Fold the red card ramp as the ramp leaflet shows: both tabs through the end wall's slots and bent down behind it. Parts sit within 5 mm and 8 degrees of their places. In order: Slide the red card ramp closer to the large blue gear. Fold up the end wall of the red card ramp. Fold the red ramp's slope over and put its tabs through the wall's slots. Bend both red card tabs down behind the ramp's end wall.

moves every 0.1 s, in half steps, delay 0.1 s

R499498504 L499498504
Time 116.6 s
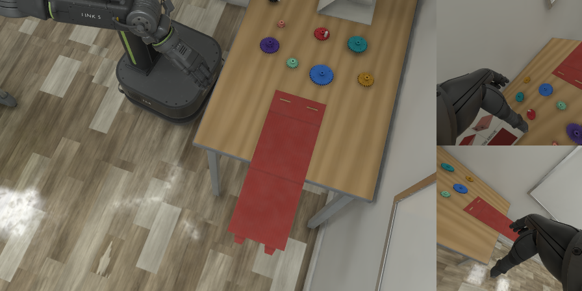C569 R478719385500600500588500453081t513490603i518589604m503589605r489590602l476588586e383670408 L561707451500600501412500547081t513510603i518411604m503410605r489410602l476412586e537674537

B500498500
B501492500
B503485500
B504477500
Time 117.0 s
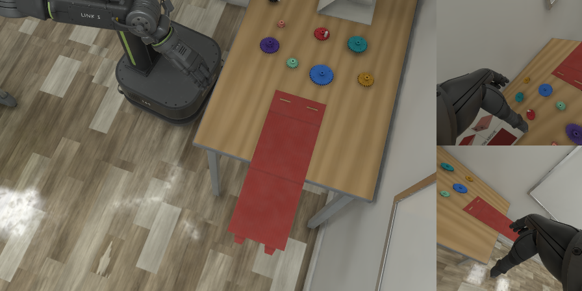C569 R478718384500600500588500453081t513490603i518589604m503589605r489590602l476588586e383670406 L560707449500600500412500547081t513510603i518411604m503410605r489410602l476412586e537674536

R497502495 B505469499
B506462499
B507456499
B508451499
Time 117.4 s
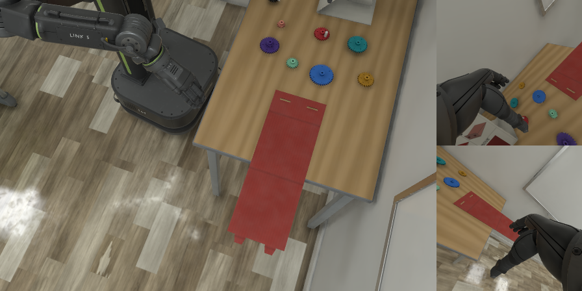C569 R473719370500600500588500453081t513490603i518589604m503589605r489590602l476588586e379670394 L555707435500600501412499547081t513510603i518411604m503410605r489410602l476412586e533674524

B509446499
L498500500 B510442499
B510439499
B510437499
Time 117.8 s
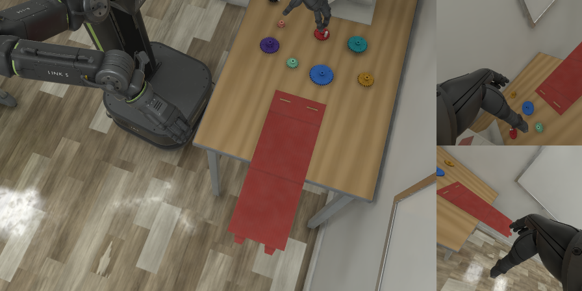C569 R465719347500600500588500453081t513490603i518589604m503589605r489590602l476588586e371670372 L547707412500600501412499548081t513510603i518411604m503410605r489410602l476412586e525674501

B510436499
B511435499
B511436499
B510438499
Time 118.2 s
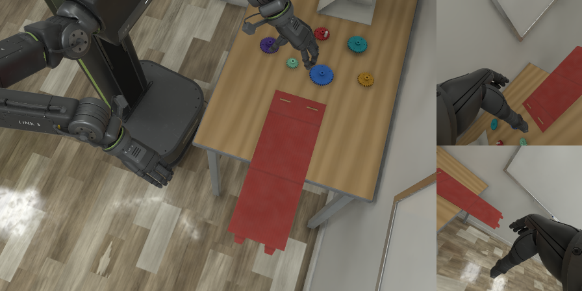C569 R455719320500600500588500452081t513490603i518589604m503589605r489590602l476588586e362670346 L538707384500600501412500548081t513510603i518411604m503410605r489410602l476412586e516674475

B509441499
B509444499
B509449499
B508454499
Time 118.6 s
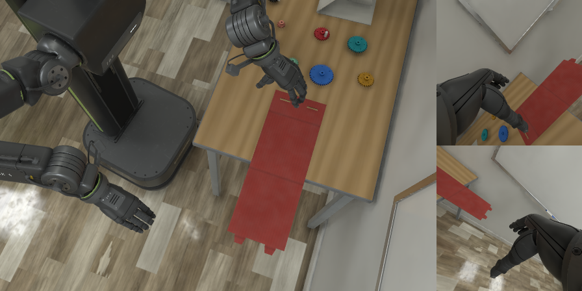C569 R446719295500600500588500452081t513490603i518589604m503589605r489590602l476588586e353670322 L529707360500600501412500548081t513510603i518411604m503410605r489410602l476412586e508674450

B506460499
B505466500
B505473500
B503481500
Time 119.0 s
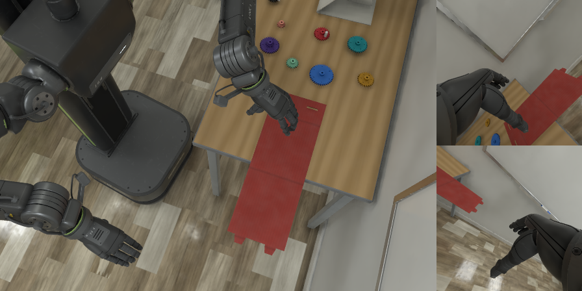C569 R441719280500600500588500452081t513490603i518589604m503589605r489590602l476588586e346670305 L524707344500600501412499548081t513510603i518411604m503410605r489410602l476412586e502674433

B502489499
hold
hold
hold
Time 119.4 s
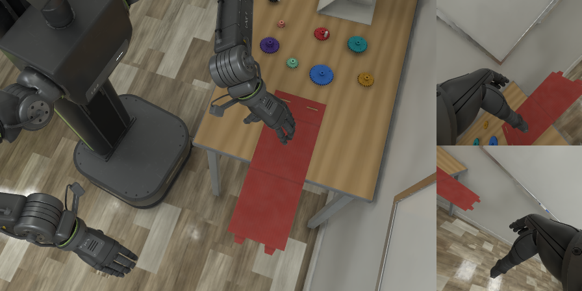C569 R439719276500600500588500452081t513490603i518589604m503589605r489590602l476588586e345670300 L522707340500600501413499548081t513510603i518411604m503410605r489410602l476412586e500674427

hold
hold
L513526517500504500500e507500520
L530556536498508500500e512500543
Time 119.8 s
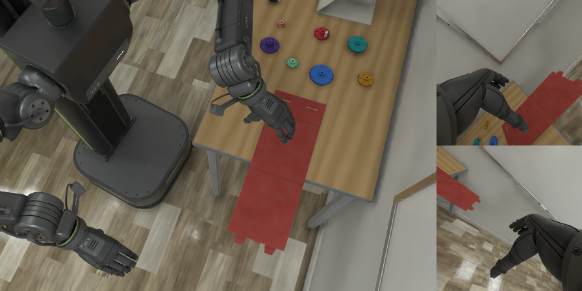C569 R439719276500600500588500452081t513490603i518589604m503589605r489590602l476588586e345670300 L522707340500600501413499549081t513510603i518411604m503410605r489410602l476412586e500674427

L545582553498510500500e520510559
L550596560498510500500e525528562
L550602560498510502500e527544560
L550606558498512502500e530562558
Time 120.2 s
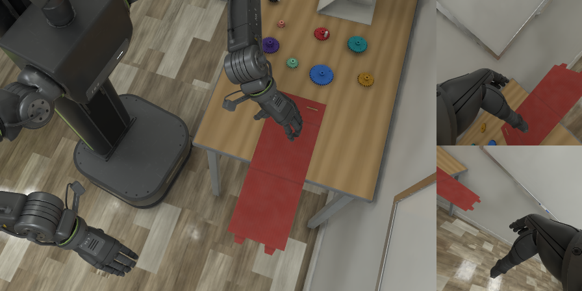C569 R439719276500600500588500452081t513490603i518589604m503589605r489590602l476588586e345670300 L531723349500600500416500554081t513510603i518411604m503410605r489410602l476412586e504678438

L549608556498512500500e528570556
L549608556498512500500e523568551
L545610553498510500500
L543612551498510500500
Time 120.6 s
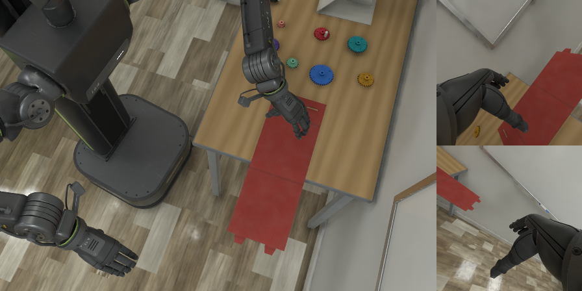C569 R439719276500600500588500452081t513490603i518589604m503589605r489590602l476588586e345670300 L539740357500600499420501559081t513510603i518411604m503410605r489410602l476412586e508686446

L540616548498510500500
L537618543498510500500
L530614538498512500500e505554517
L523608529498512500500
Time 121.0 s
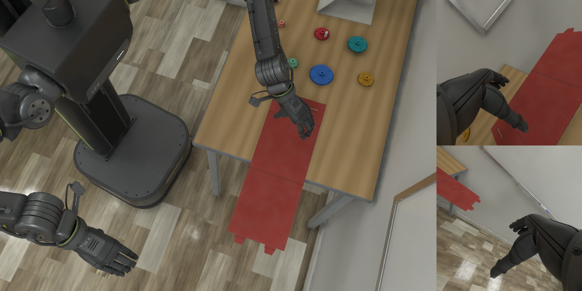C569 R439719276500600500588500452081t513490603i518589604m503589605r489590602l476588586e345670300 L546760365500600498423501564081t513510603i518411604m503410605r489410602l476412586e510698452

L514592521498510500500
L508574514498510500500
L503546507
L501522504
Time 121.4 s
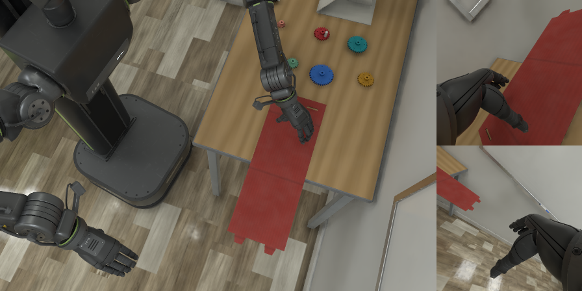C569 R439719276500600500588500452081t513490603i518589604m503589605r489590602l476588586e345670300 L548775368499600497428501569081t513510603i518411604m503410605r489410602l476412586e510706453

hold
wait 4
L498496502
hold
hold
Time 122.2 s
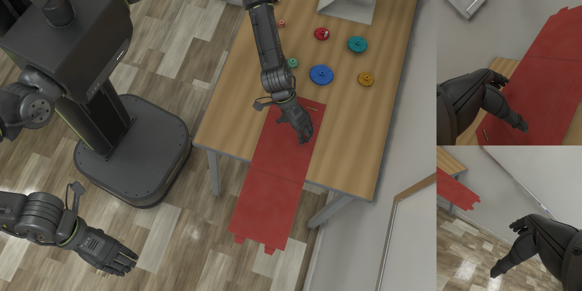C569 R439719276500600500588500452081t513490603i518589604m503589605r489590602l476588586e345670300 L548777368500600497428502570081t513510603i518411604m503410605r489410602l476412586e510707453

hold
L498520500
L496542497
L496552497
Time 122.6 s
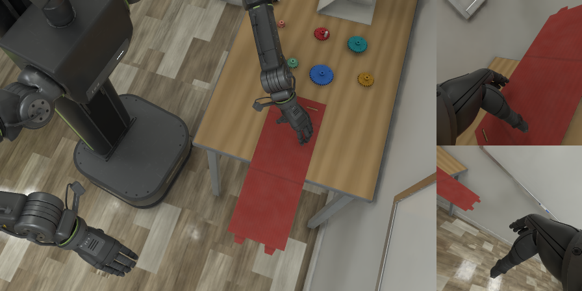C569 R439719276500600500588500452081t513490603i518589604m503589605r489590602l476588586e345670300 L548779368500600497428502570081t513510603i518411604m503410605r489410602l476412586e510708453

L496544501
L489528514
L480512529
L464506552e494498552
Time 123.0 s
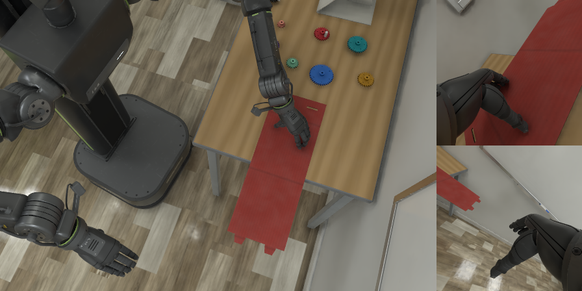C569 R439719276500600500588500452081t513490603i518589604m503589605r489590602l476588586e345670300 L547785368500600497428502570081t513510603i518411604m503408605r489410602l476412586e510712452

Re502500498 L452504574e490494575
L442504591m500503501e485492591
L437504596
L443504587m500503501
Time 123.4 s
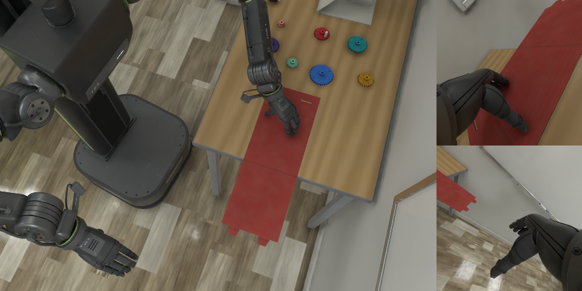C569 R439719276500600500588500452081t513490603i518589604m503589605r489590602l476588586e345670299 L540785380501600496428503570081t513510604i518411604m504409605r489410602l476412586e508711463

L452502572
L469490547m500503501
L483474525t500501499
L494448509m500501500
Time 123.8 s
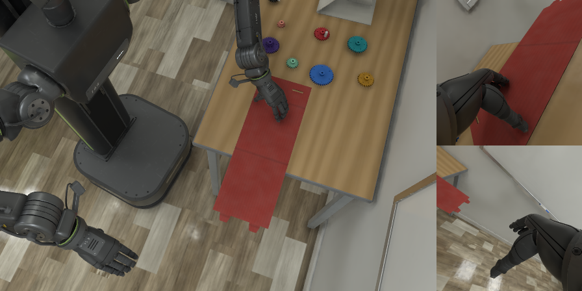C569 R439719276500600500588500452081t513490603i518589604m503589605r489590602l476588586e345670299 L532784391500600497428503569081t513510603i518411604m504411606r489410602l476412586e505711477

L498432502t500501500m500499499
L498446502
L498470502
Lt500499500
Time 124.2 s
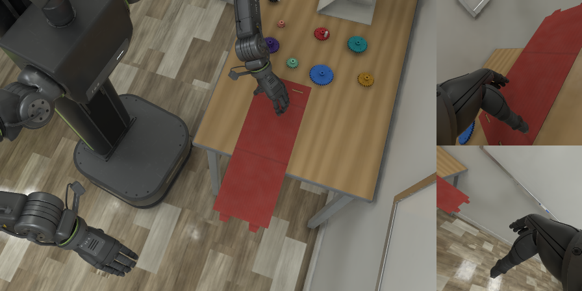C569 R439719276500600500588500452081t513490603i518589604m503589605r489590602l476588586e345670300 L532775391500600497428502570081t513511603i518411604m504411605r489410602l476412586e503707480

hold
hold
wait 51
Li499500500m500507500r500502500
Li498500500m500525495r500521501l501508504
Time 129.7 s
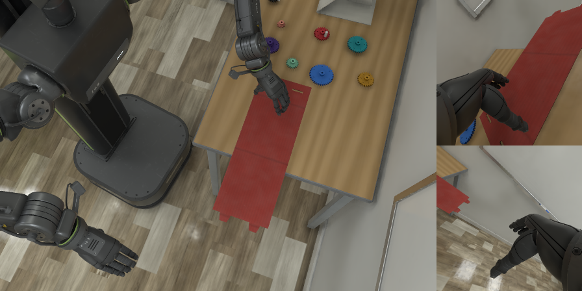C569 R439719276500600500588500452081t513490603i518589604m503589605r489590602l476588586e345670300 L532775392500600497428502570081t513510603i518411604m504411605r489410602l476412586e503707480

Li496500499m500544478r501546487l503534504
Lm501542461r502549465l506552486
Lm503524465r501531456l505542463
Li499498499m501507484r501510469l502519464
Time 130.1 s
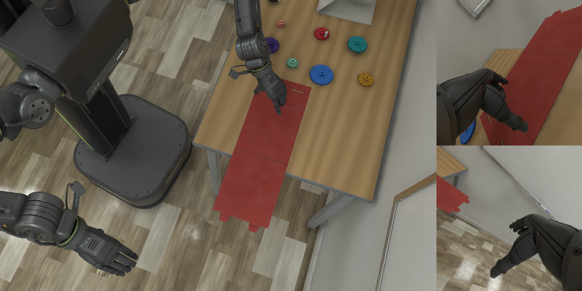C569 R439719276500600500588500452081t513490603i518589604m503589605r489590602l476588586e345670300 L532775392500600497428502570063t513510603i514413605m504456582r490457587l480449588e503707480

Lm500502494l500502479
Lm500500497r501500496
Ll500499497
Ll501500499
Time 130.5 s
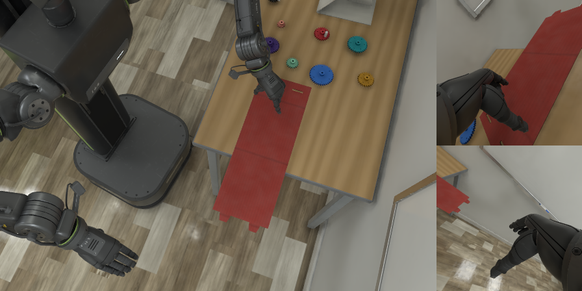C569 R439719276500600500588500452081t513490603i518589604m503589605r489590602l476588586e345670300 L532775392500600497428502570059t513510603i513414605m505464563r491467556l482468551e503707480

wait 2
Ri499500500m500489500r500496501
Ri497500500m500467492r500476499l501487505
Ri496500500m501453473r501450481l504461502
Ri496500500m502463461r502452459l506448481
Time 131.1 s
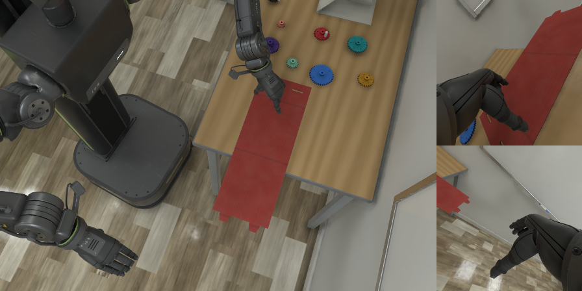C569 R439719276500600500588500452079t513490603i516589604m503574604r489581603l477584588e345670300 L532775392500600497428502570059t513510603i513414605m505463562r492467556l482468551e503707480

Rm502482468r502473457l504462461
Rr501494474l502486467
Rm500499495l500499483
Rm500500498l501500496
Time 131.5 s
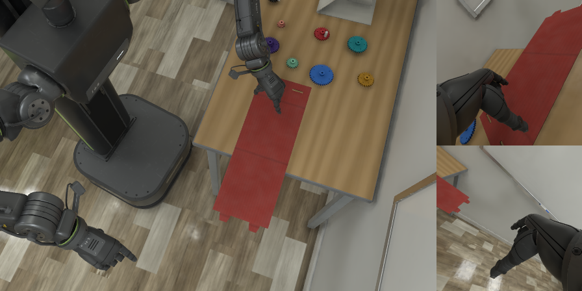C569 R439719276500600500588500452061t513489603i513589604m505537564r491533558l482532556e345670300 L532775392500600497428502570059t513510603i513414605m505463562r492467556l482468551e503707480

Rr500500499l501500498
hold
hold
Rl500500499
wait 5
Re497530483
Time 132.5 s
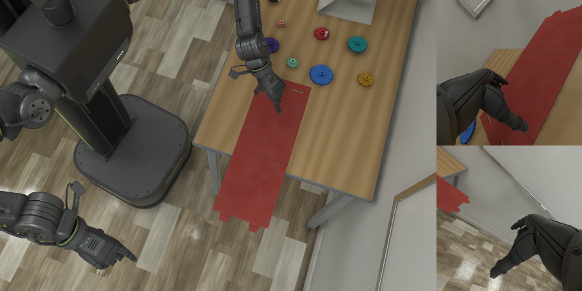C569 R439719276500600500588500452061t513489603i513589604m505537562r491533556l482532551e345670300 L532775392500600497428502570059t513510603i513414605m505463562r492467556l482468551e503707480

Re496570465
Re499604451
Re507614450
Re514610456
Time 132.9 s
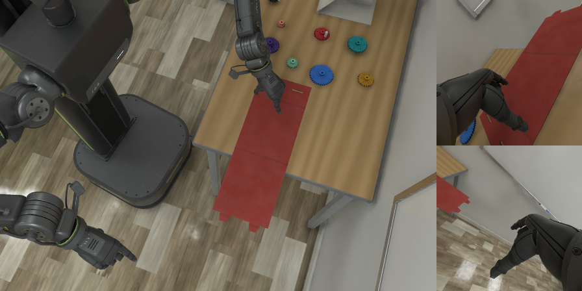C569 R439719276500600500588500452061t513489603i513589604m505537562r491533556l482532551e344679295 L532775392500600497428502570060t513510603i513413605m505463562r492467556l482468551e503707480

Re521592465
Re521574473
Re520556479 Le505494497
hold
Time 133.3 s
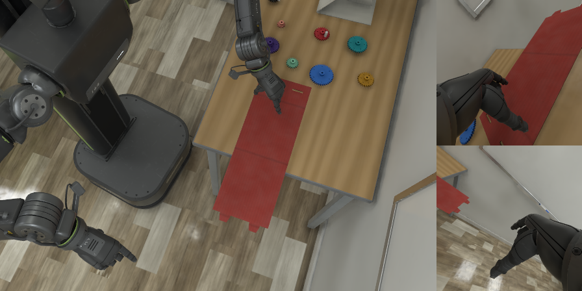C569 R439719276500600500588500452061t513489603i513589604m505537562r491533556l482532551e346695289 L532775391500600497428502570060t513510603i513413605m505463562r492467556l482468551e503707480

Re512526488
hold
Re510518492
hold
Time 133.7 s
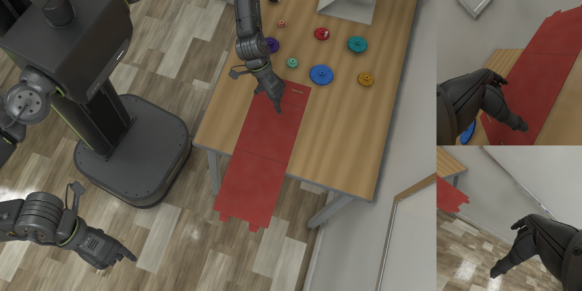C569 R439719276500600500588500452061t513489603i513589604m505537562r491533556l482532551e348701287 L532775392500600497428502570060t513510603i513413604m505463562r492467556l482468551e503706480

R499500504t500502501i500494502 Lt500495502i500502501
R518508522498488500500t500507501i500489497 L503496507497506495500t500490499i499507500
R544518547494474497500t500510499i500485491e534516484 L506496513495514493500t500486494i499512493
R568530570491462496500t500512494i500489487 L510496520492522488500t500487488i500512488
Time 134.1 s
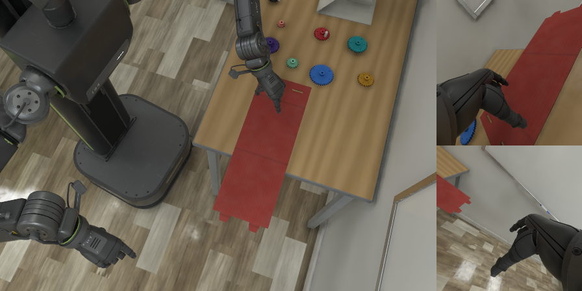C569 R441719278500600500589500455052t513493604i512578604m505537562r491533556l482532551e349702287 L532774392501600496429503571049t513502604i513419605m505463562r492467556l482468551e503706480

R584536585491458496500i500498494 L514494523492526488500t500491492i500508493
R591542592491456496500i500498495 L514494525492526488500t500490498i501509498m500500499r500500498l500500499
R592542594491456494500t496495494e592530474 L516494525492526488500t500499497i500501496m501500500r499500500
R590544594491456494500t499496489e583492481 L515494527492526488500t500496499i500503499r499500500
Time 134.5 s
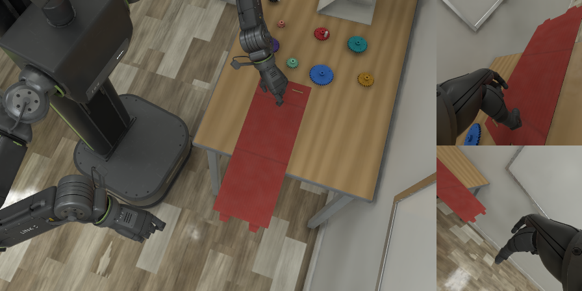C569 R456726291502600494598496479032t513509607i513570593m505537562r491533556l482532551e361709282 L535774395507599491441511580028t513489595i513433596m505463562r492467555l482468550e501706485

R590542594491456494500t499499490e584480485 L513494527490526488500t501488497i502511498m500500498r500499498l500499498
R589542592491456494500t500503493 L513494527492528488500t500503498i500498498m499500500r500499500l500499500
R591546592493456495500t500503500i500497500l500501499 L513496527492526488500t500500499i500500499e486492520
R591548590493456495500t500499500i500500501e609528502 L516494525492526488500t500507498i499494498l500500501e491496517
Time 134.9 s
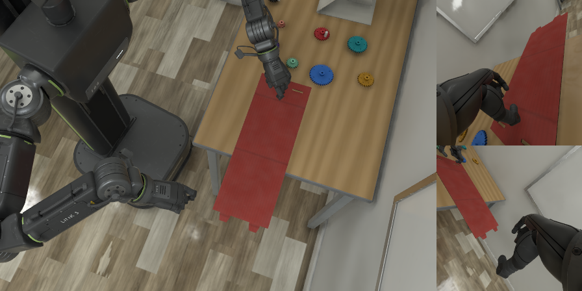C569 R472733307507599490600493505033t513508593i513570591m505537562r491533556l482532551e377709279 L538773400512598485456519588024t513486592i514435593m505463561r492466554l482467549e498704490

R591548590493456495500t500501498 L516496525492526488500t499504499i499496499m500500501r500500501e486504520
R589546590491456494500i500502500 L518494526492526486500t500504499e486512522
R589548592491456492500 L515496527492526486500
R589550590491456492500 L515498527492526486500t500501500
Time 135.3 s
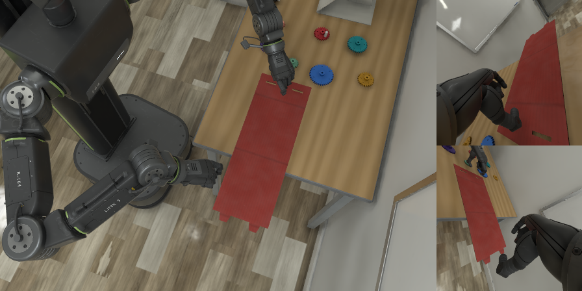C569 R490743325513598487594492534032t513509592i513570592m505537562r491533556l482533550e401715282 L541772404516596478474526593031t513491591i513431592m505463562r492466556l482467550e495706494

R589552590491456494500 L514498525492526488500
R587554587491456494500 L514498525490528488500
R587556587491456494500 L514498525490528488500
R586560585491458492500 L514500525490528486500
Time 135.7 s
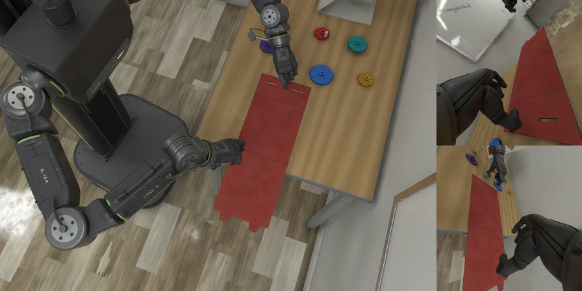C569 R504751338518597486583493556032t513509592i513570592m505537562r491533556l482533550e414719287 L544772408518594471489531594031t513491591i513430592m505463563r492466556l482467550e493711497

R586562583491458492500 L514500525492526486500
R585566581493458495500e586524573 L514504523492526486500
R583568579493456495500 L514506523492526488500
R574574573491456494500 L510510520490528488500
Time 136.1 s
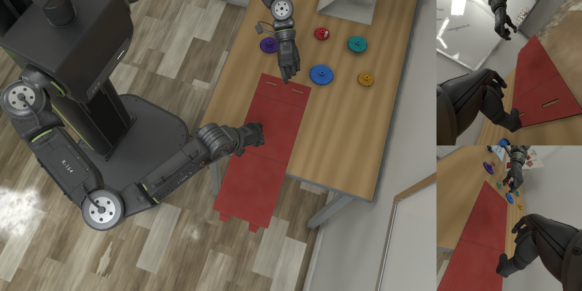C569 R519762353524596487566494575032t513509592i513570592m505537562r491533556l482533550e430724298 L547773412520591463506536593031t513491591i513430592m505463563r492466556l482467550e491715498

R566576563491456492500 L509514518492528488500e505532487
R548574548491458492500 L506516511492526486500e505536485
R533568531493458493500 L503516507492526488500e503538482
R515548515495470495500 L499510504494518491500
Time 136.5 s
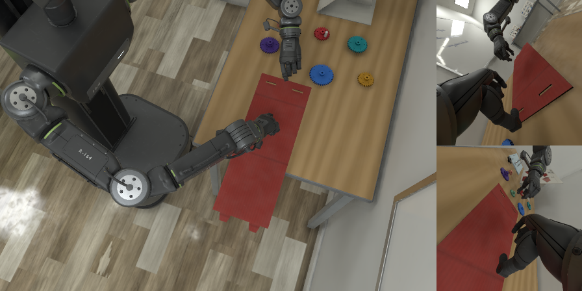C569 R530775364530595489543497590032t513509592i513570592m505537562r491533556l482533550e442729312 L549775415520587455524540588031t513491591i513430592m505463563r492466556l482467550e492720496

L498504502497510495500
R498508500498494498500 L496500499
hold
hold
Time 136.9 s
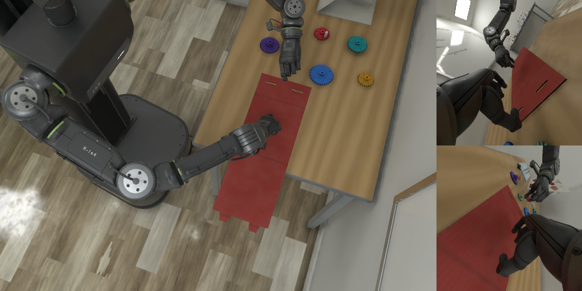C569 R532780365533594490533498594032t513509592i513570592m505537562r491533556l482533550e444732317 L549776415519586452530541586031t513491591i513430592m505463563r492466556l482467550e492723495

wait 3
R496496497
L496498497
R496496497
hold
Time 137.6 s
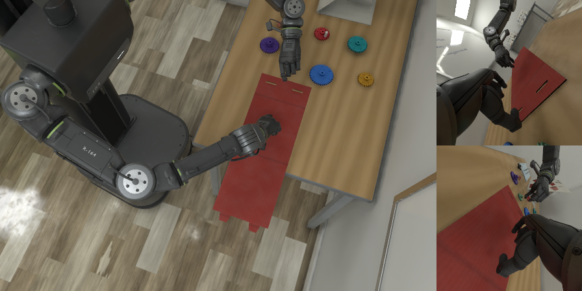C569 R532779365533594490533498594032t513509592i513570592m505537562r491533556l482533550e444732317 L549776415519586452530541586031t513491591i513430592m505463563r492466556l482467550e492723495

hold
R496524497 L494524497
R496548497 L493550495e497542485
R496558497 L491558492
R496548499 L494548491
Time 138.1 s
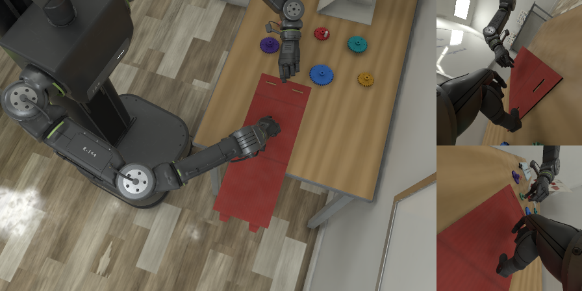C569 R531783365533594490533498594032t513509592i513570592m505537562r491533556l482533550e444734318 L548780414519586452530541586031t513491591i513430592m505463563r492466556l482467550e492725494

R496528499 L492526488
L492510486e499518492
Rt501499500 L492504478e499516492
L493502472e499516492
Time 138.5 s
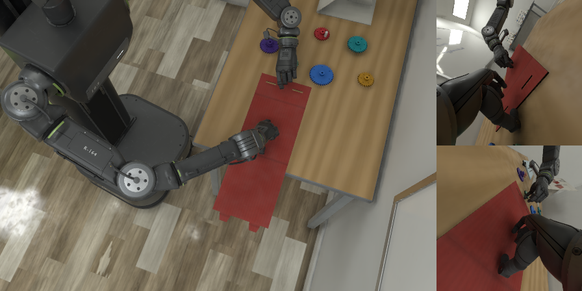C569 R531788365533594490533499594031t510510591i513570591m505537562r491533556l482533550e443736319 L547785412520586452530541586031t511491591i513430592m505463563r492466556l482467550e492731492

Rt503498500 L492494476
Rt504499500 L492486478t502499500
L493474480t503498500
Rt505500500 L493462482t502496499
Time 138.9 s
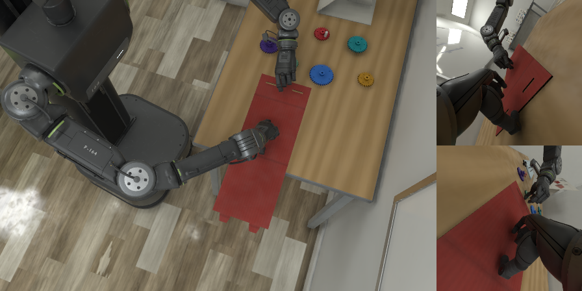C569 R531788365533594489533499594032t510508591i513570591m505537562r491533556l482533550e444736319 L546784410520586453530540586035t512494592i513430592m505463563r492466556l482467550e492731492

Ri500500501 L491456480
L490454478t501494498
Rt506501500 L487454469
L489458472t501493498
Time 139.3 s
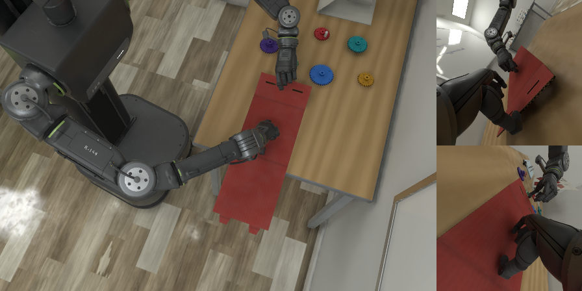C569 R531788365533594489533499594032t511508591i513569591m505537562r491533556l482533550e444736319 L546778409520586453530540586036t513495592i513430592m505463563r492466556l482467550e492729493

L501486506t500492498
Rt507501500 L514520543t501493498
Ri500501500 L520556557t501495498
L514572543t500502501
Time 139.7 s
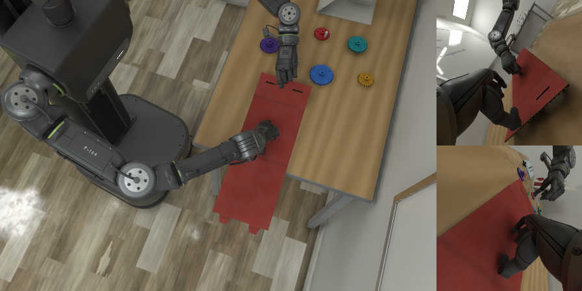C569 R531788364533594490533499594031t511509591i513570592m505537562r491533556l482533550e443736319 L546775409520586453531540586028t513488590i513430592m505463563r492466556l482467550e492728494

Rt507500500 L498558500t499504501e503522482
L486530465t499504501
L484494454500500500500
Rt507499501i500500501 L490468464498500502500
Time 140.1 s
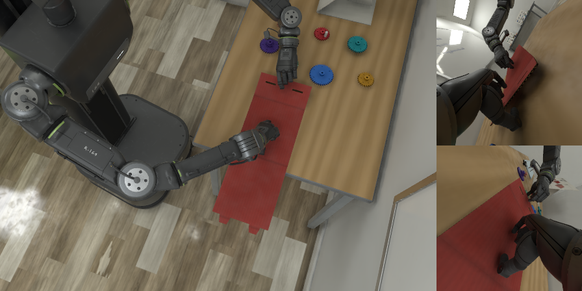C569 R532788364533594489533499594031t512510591i513570591m505537562r491533556l482533550e444736319 L547785412519586452531541586031t513490591i513430592m505463563r492466556l482467550e492732491

L491448470491500502500
L490436468487500504500
Rt508499500 L485434459485500505500
L481438450483500505500
